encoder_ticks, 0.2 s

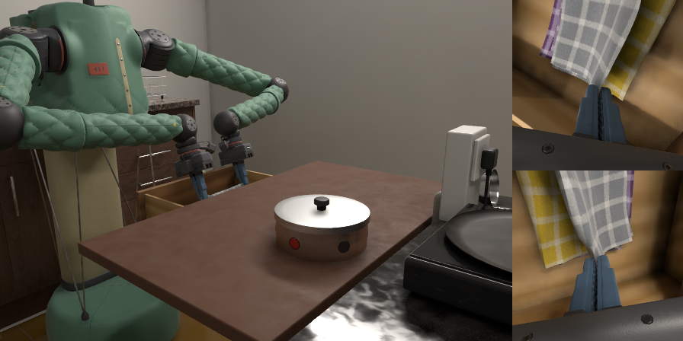R joints 72 32 -99 123 45 -85 -5, 608 -5 742, 36 0 -93, 91 20 35, 2. L joints 54 59 -84 133 38 -80 -1, 565 220 726, 36 0 -93, -91 -20 -35, 2. Torso joints 620. Base. Camera 1535 -809 1146, -64 72 -26, 75 66 -2
2868,2415,917,3449,2561,1084,1986,2,2659,2721,1095,3566,2481,1143,2038,2,620,0,0,2048

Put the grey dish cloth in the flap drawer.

2863,2416,913,3450,2554,1085,1988,3,2654,2721,1093,3566,2474,1145,2040,3,620,0,0,2048
